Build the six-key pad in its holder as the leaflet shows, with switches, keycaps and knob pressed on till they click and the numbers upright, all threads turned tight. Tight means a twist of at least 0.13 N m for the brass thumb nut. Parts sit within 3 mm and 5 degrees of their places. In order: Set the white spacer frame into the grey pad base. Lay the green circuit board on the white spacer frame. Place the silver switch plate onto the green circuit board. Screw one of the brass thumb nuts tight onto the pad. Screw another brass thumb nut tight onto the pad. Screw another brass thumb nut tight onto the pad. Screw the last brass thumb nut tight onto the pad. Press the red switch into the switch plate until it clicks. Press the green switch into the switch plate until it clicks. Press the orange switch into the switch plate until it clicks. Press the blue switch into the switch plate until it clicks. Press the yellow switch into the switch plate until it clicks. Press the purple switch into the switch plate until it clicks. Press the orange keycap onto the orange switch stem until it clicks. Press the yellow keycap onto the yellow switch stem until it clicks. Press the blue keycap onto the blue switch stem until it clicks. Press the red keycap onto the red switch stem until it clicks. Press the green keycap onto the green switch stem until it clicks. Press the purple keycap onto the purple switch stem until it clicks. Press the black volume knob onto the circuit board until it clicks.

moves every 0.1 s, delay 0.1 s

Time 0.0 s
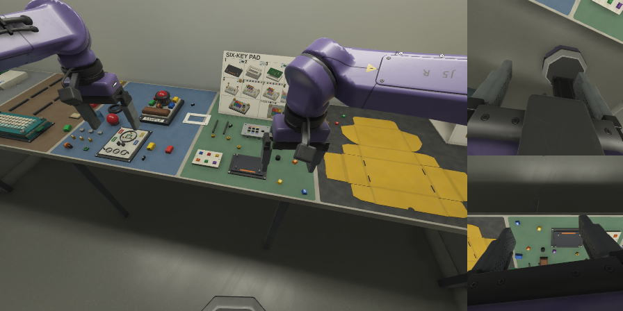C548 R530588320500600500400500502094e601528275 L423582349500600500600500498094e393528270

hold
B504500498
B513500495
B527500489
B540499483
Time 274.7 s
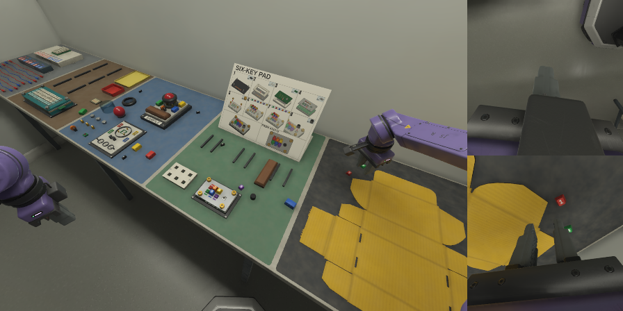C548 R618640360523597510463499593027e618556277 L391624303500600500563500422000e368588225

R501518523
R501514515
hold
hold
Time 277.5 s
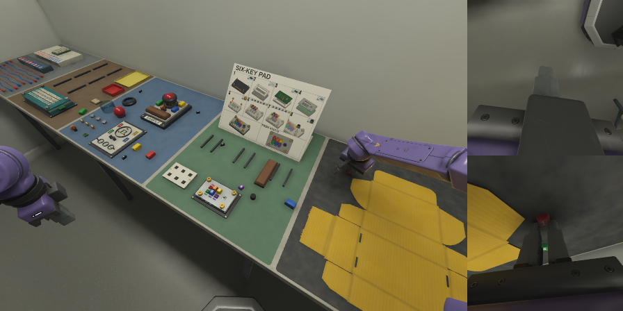C548 R618656369534591524442500582014e613563285 L391624303500600500563500422000e368588225

R500500500500500500497
R500500500500500500497
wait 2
R500490500
R497479499
R486467498
R472461495500504500500
R455464491500520500500
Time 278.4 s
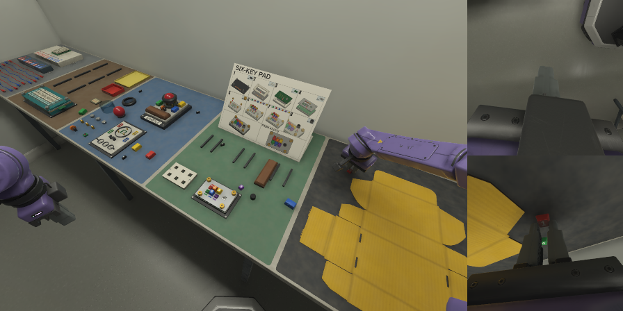C548 R617651368534591524442500582014e613560283 L391624303500600500563500422000e368588225

R441472488500539500500
R429483485500551499500
R421491484499554499500
R417496482499553499500
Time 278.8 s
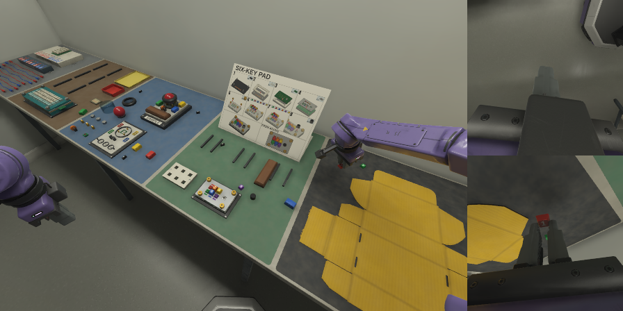C548 R601641366540591513470499595014e605553289 L391624303500600500563500422000e368588225

R415499481499551500500
R414499482500549500500
R413500482500549500500
R412500483500548500500
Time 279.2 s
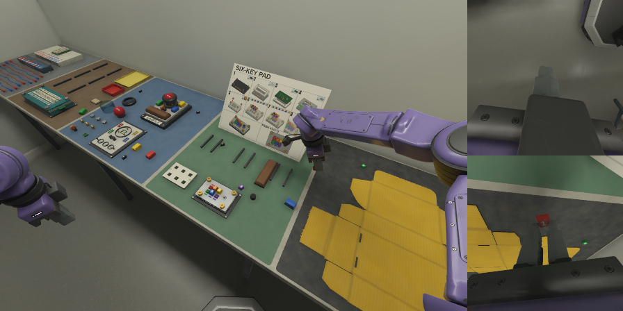C548 R575640360541591489526500596014e588554299 L391624303500600500563500422000e368588225

R412501483500549500500
R412500483500548500500
R412500484500549500500
R412500485500548501500
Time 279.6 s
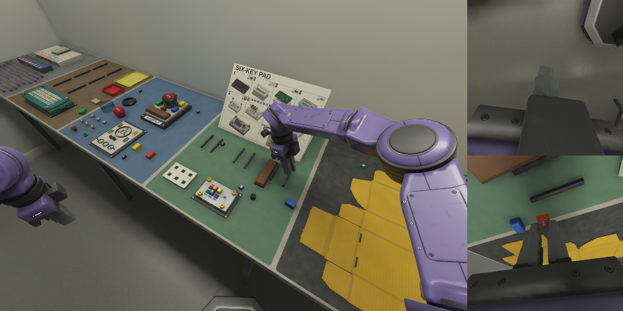C548 R543640354528591468576499565014e569562306 L391624303500600500563500422000e368588225

R411500485500549501500
R411500486500549501500
R411500487500550500500
R412501488500552500500
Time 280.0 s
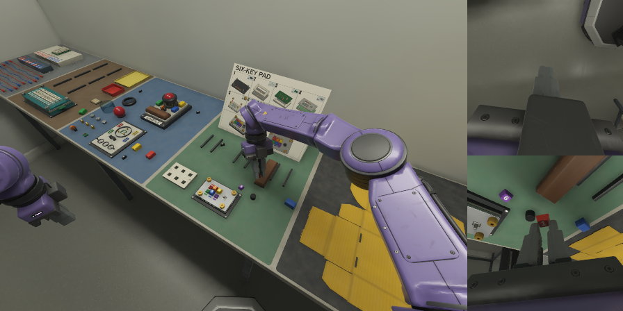C548 R519640350510591459597500523014e560567307 L391624303500600500563500422000e368588225

R414502489500554501500
R423503491500549501500
R436504494500540501500
R451507496500526501500
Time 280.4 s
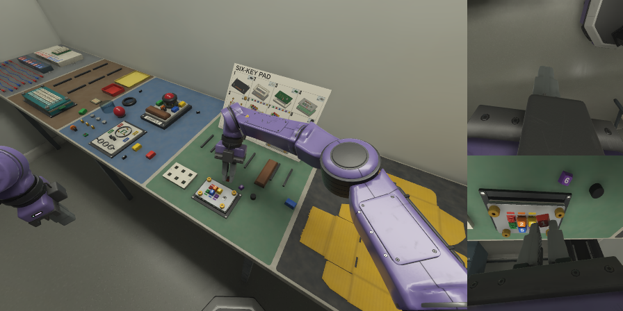C548 R492641346487591460595499468014e553573307 L391624303500600500563500422000e368588225

R465510497
R479508499
hold
R497502501
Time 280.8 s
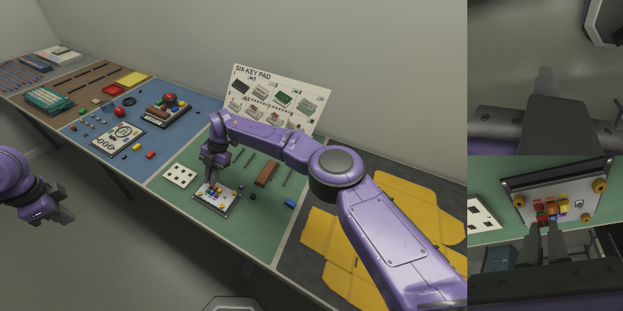C548 R478643344478590463585499448014e547576306 L391624303500600500563500422000e368588225

hold
hold
R500500500
R500501500
R500505499501501500500
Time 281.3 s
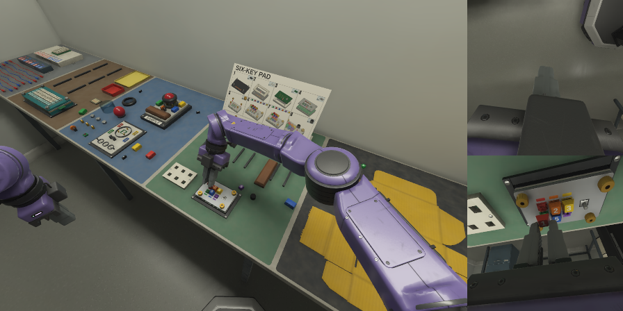C548 R477644345478590464585500447014e547577306 L391624303500600500563500422000e368588225

R500510499
R500513499
R500513500
R500509500
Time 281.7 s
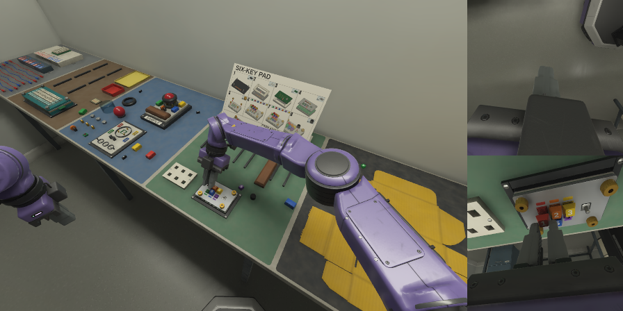C548 R477647345477591465585500447014e547579306 L391624303500600500563500422000e368588225

R500505500
hold
hold
L500500500
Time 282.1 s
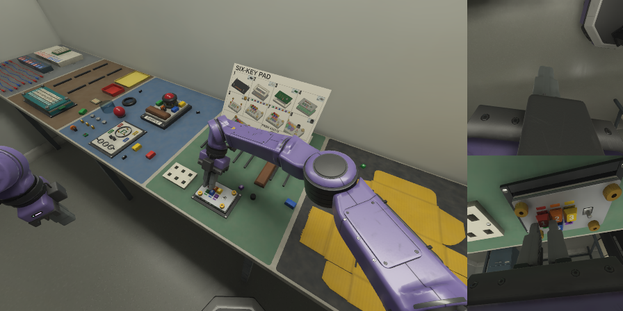C548 R477648345477591465585500447014e547579306 L391624303500600500563500422000e368588225

hold
R500500500500500500505
hold
hold
hold
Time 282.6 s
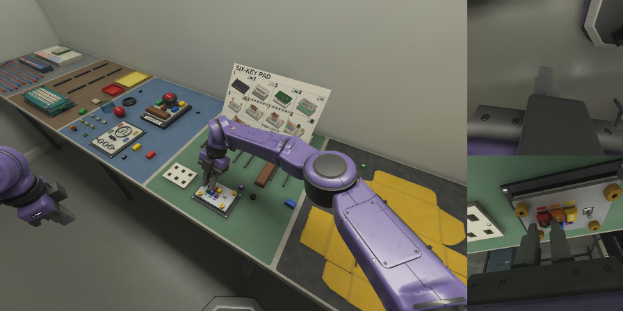C548 R477648345477591465585500447019e547579305 L391624303500600500563500422000e368588225

R500499500
R500494499
R500489499500499500500
hold
R500494499500499500481
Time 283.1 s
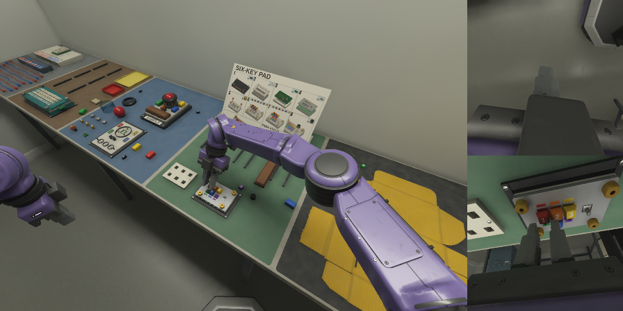C548 R477646344478591465585500447019e547578306 L391624303500600500563500422000e368588225

R500499499
R500503500
R500509500
R500514500
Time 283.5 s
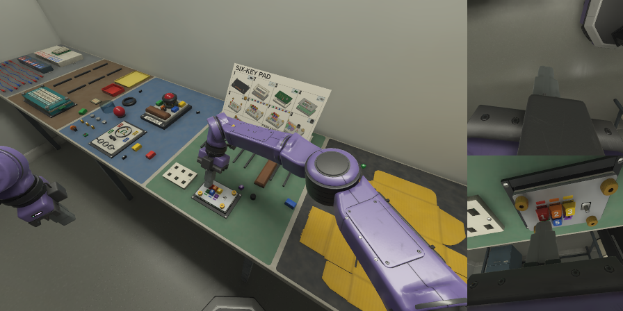C548 R477646344478591464585500447000e547578306 L391624303500600500563500422000e368588225

R500516500
R501515500
R501513500
hold
